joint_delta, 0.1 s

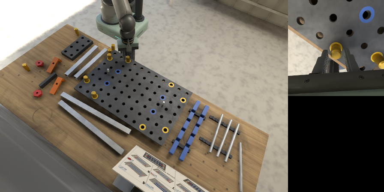R joints -26 20 29 124 -16 39 21, 296 317 77, 0 0 -100, 71 -71 0, 34. Torso joints 521. Base. Camera 837 715 807, -44 -21 -87, -54 84 7

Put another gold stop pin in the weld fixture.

R524477518497517533447500
